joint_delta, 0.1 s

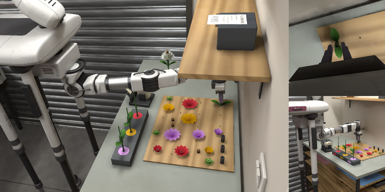R joints -3 92 -95 36 -89 84 -142, 925 249 57, 10 0 -99, 1 -100 0, 29. Torso joints 635. Base. Camera 910 -976 997, -26 76 -60, 96 25 -10

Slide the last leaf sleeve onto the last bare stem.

R500496499500499496500500 B500500500
